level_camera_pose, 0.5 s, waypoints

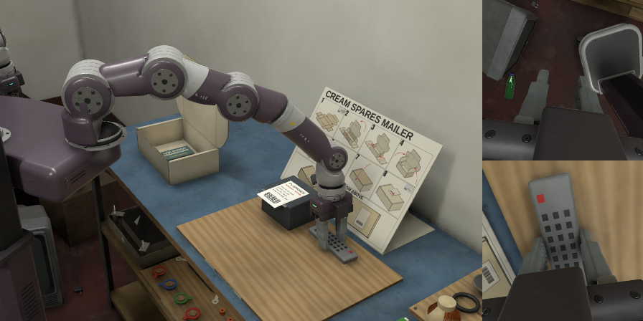R 233 887 1140, 8 99 -15, -88 0 -48, 43. L -648 731 1531, 11 99 7, 60 -1 -80, 36. Base. Camera 1673, 0 50 86, 100 -1 0
R558722535508599485412500452043 L338683633511599507560499420036 B500500500

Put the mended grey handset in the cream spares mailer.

R556703537508599485415499448034
